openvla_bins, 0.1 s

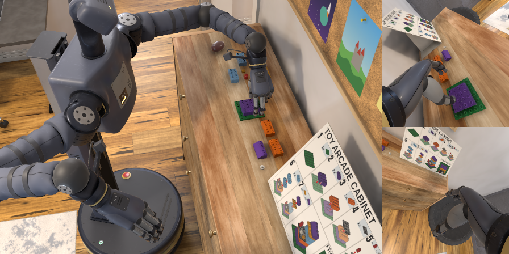R -133 229 1003, 4 64 76, 97 14 -17, 96, tips 15 -12 123, 21 106 124, 4 106 125, -13 107 122, -28 104 102. L 230 -82 1513, 3 64 77, -17 -75 63, 72, tips 15 -3 124, 23 -89 125, 6 -90 125, -10 -41 61, -21 -39 56. Base. Camera 1187, -4 -64 -77

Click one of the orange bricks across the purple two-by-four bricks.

128 128 128 128 128 128 255 128 128 128 128 128 128 128 128 128 128 128 128 128 128 128 137 138 121 127 128 127 186 128 128 128 128 128 128 128 128 128 128 128 128 128 128 129 128 128 128
